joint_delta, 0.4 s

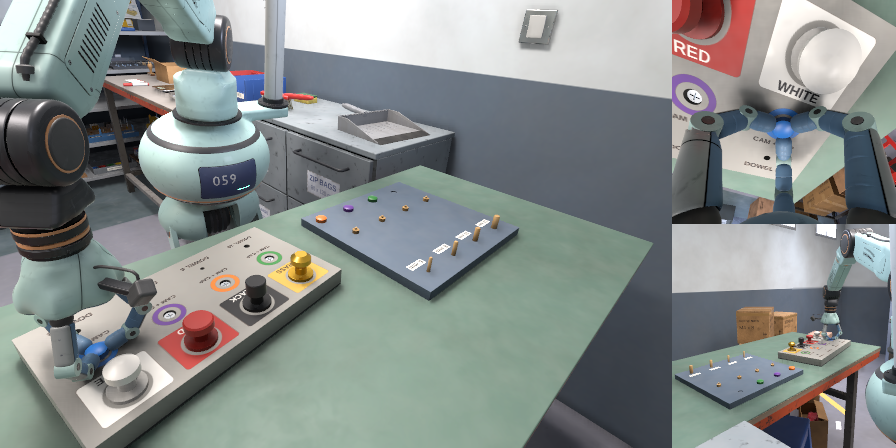R joints 32 55 68 5 50 47, 516 -345 30, 1 -1 -100, 13 -99 1, 18, tips 0 -18 131, 14 8 132, -14 8 132. Torso joints 282. Base. Camera 922 -316 383, -70 53 -47, 59 81 4

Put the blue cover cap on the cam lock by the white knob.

R500494502499504501510t500495500i505502500m495502500
